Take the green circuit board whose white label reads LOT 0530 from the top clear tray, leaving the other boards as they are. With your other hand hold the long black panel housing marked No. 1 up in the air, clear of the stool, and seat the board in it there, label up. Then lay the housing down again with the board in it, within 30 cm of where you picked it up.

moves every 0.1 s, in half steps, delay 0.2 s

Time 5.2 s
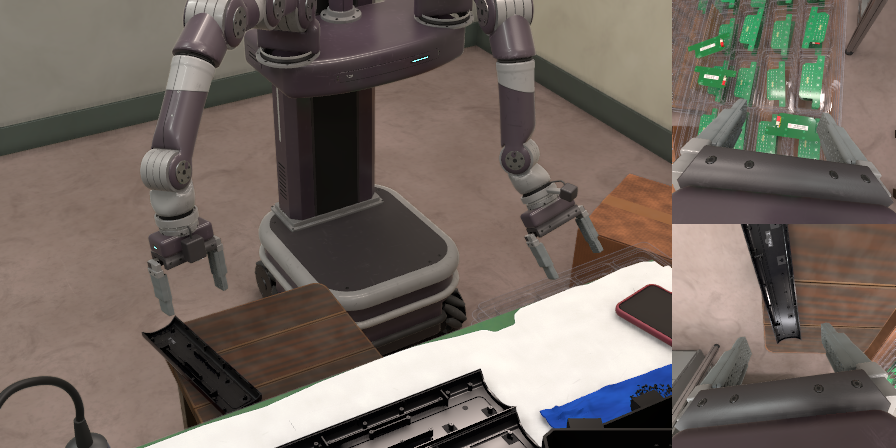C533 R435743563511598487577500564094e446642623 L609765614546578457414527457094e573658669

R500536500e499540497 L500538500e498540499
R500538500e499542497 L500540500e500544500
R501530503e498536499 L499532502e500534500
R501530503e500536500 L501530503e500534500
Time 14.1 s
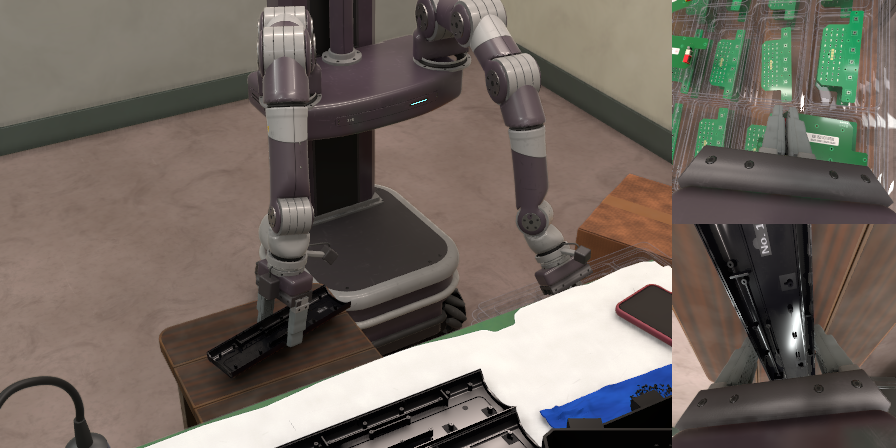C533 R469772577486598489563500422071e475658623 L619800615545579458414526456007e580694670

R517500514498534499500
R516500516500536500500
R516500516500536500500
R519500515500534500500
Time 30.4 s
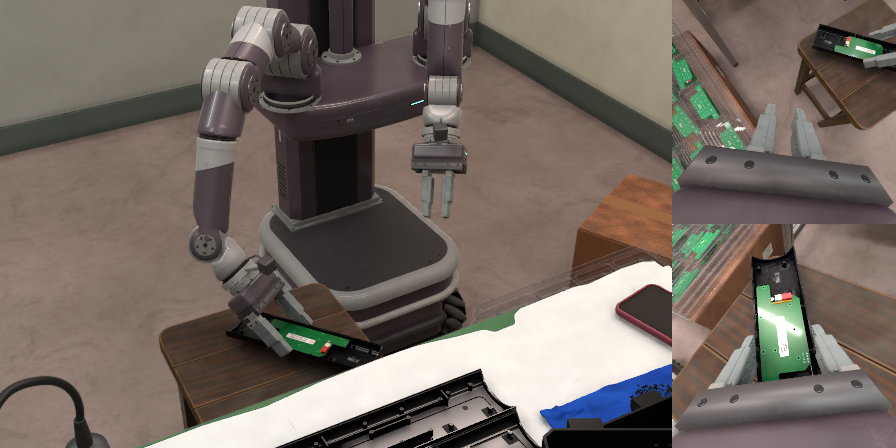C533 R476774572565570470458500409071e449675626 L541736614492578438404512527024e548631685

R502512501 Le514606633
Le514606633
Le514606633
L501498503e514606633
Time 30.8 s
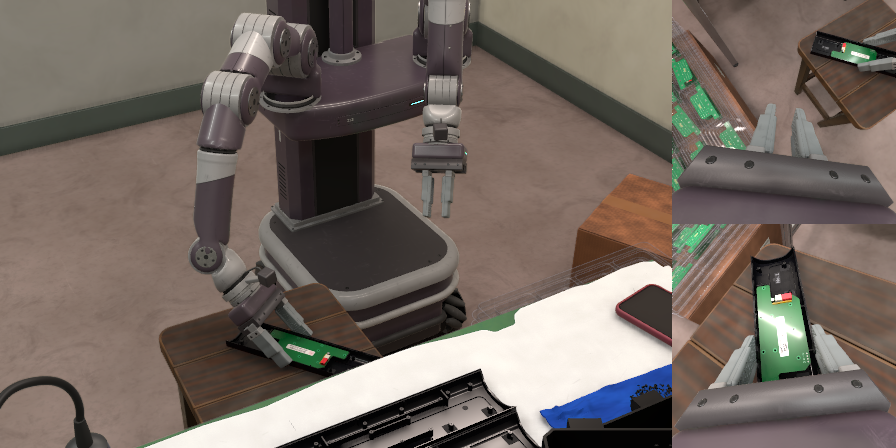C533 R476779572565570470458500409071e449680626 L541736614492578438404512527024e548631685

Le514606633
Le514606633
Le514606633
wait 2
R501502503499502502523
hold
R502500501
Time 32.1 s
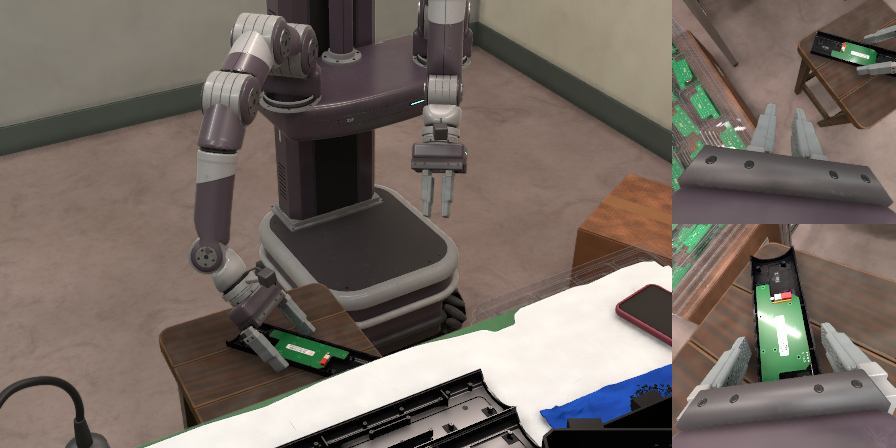C533 R476779572564570469457500410094e449679626 L541736614492578438404512527024e548631685

R494456505
R484448509
R473446515
R465442520
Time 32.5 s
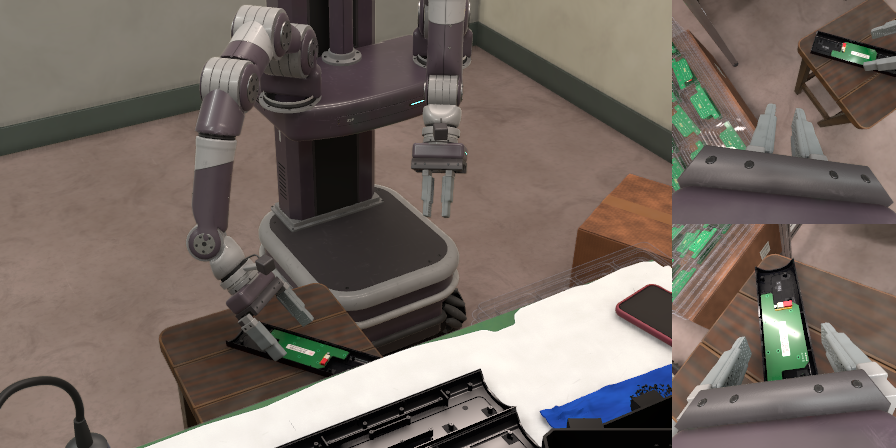C533 R474770573564570469457499410094e449671628 L541736614492578438404512527024e548631685

R462442520
R469450517
R477464513
R487478508
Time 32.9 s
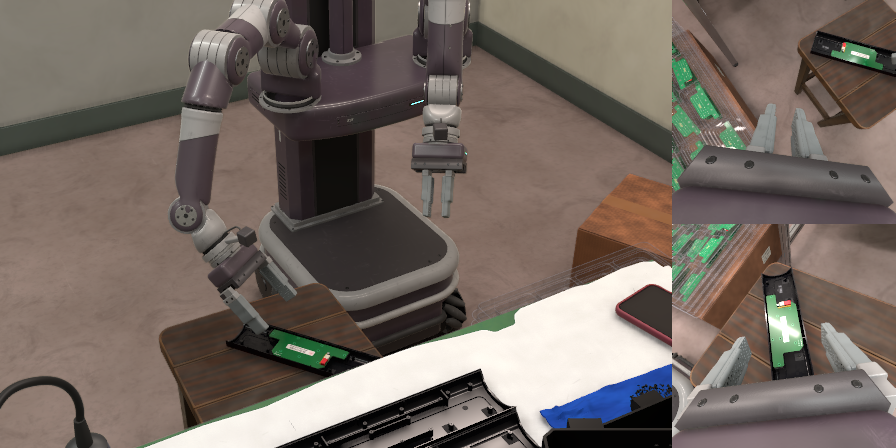C533 R467759577564570469457499410094e445661632 L541736614492578438404512527024e548631685

R495490504
hold
hold
hold
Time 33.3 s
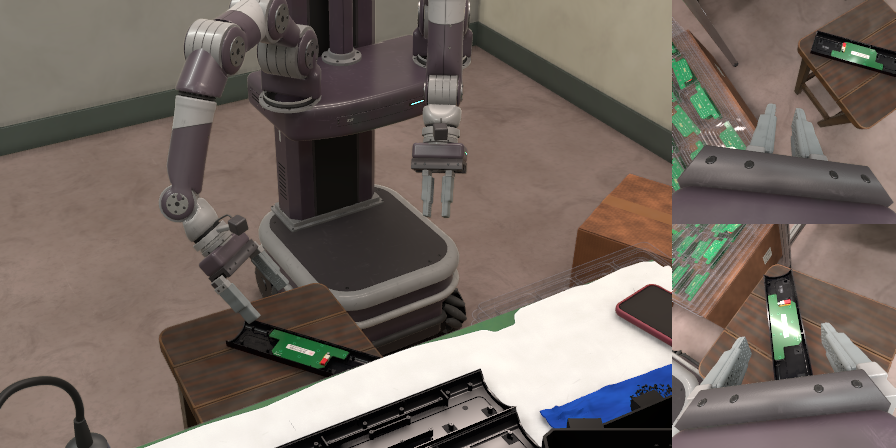C533 R465756578564570469457499410094e444659633 L541736614492578438404512527024e548631685

hold
hold
hold
hold
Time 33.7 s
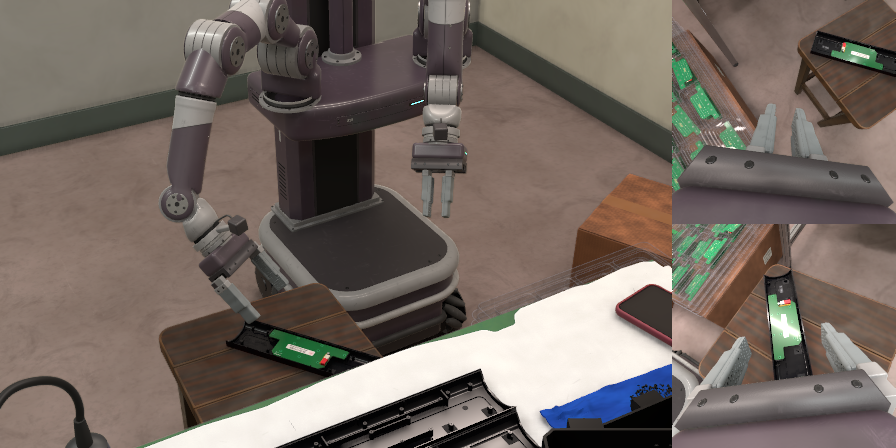C533 R465756578564570469457499410094e444659633 L541736614492578438404512527024e548631685

hold
hold
hold
hold
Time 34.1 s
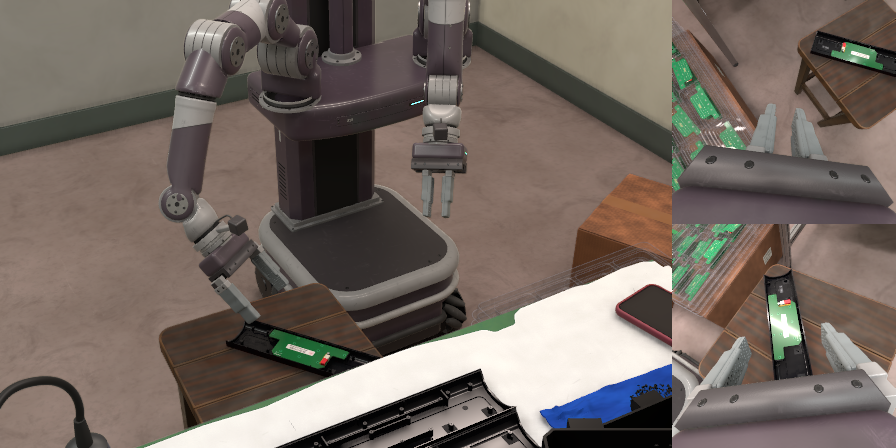C533 R465756578564570469457499410094e444659633 L541736614492578438404512527024e548631685

done
